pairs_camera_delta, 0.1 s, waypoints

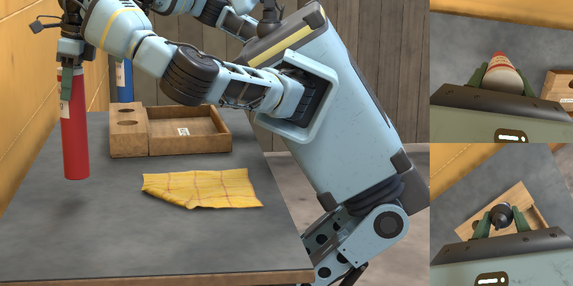R -269 -254 2106, -32 88 34, 26 -26 93, 45. L -319 -113 1573, -16 95 28, 6 -28 96, 58. Base. Camera 572, -1 -96 -28

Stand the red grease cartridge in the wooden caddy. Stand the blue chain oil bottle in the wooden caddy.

R: position x=+2 y=+31 z=+9 grip=-10 | L: position x=+1 y=-2 z=+0 rotation rx=+0.0 ry=+0.6 rz=-0.4 grip=-10 | base forward=+1 left=-1 turn_left=+0.0
